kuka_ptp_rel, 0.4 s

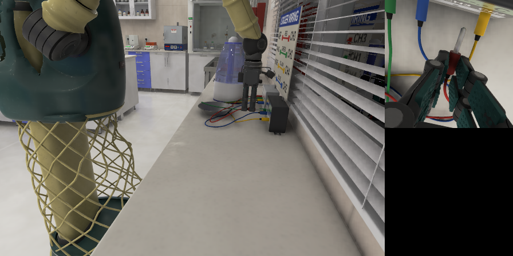R joints 137 -2 15 104 -17 -35 35, 726 -74 979, 0 -1 -100, -15 -99 1, 12. Torso joints 686. Base. Camera 591 -979 1243, -9 92 -38, 100 10 1

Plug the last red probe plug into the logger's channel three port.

PTP_REL {A1 -2.93, A2 -0.13, A3 0.47, A4 -1.87, A5 -1.85, A6 0.76, A7 -0.69}
GRIP(0.2)
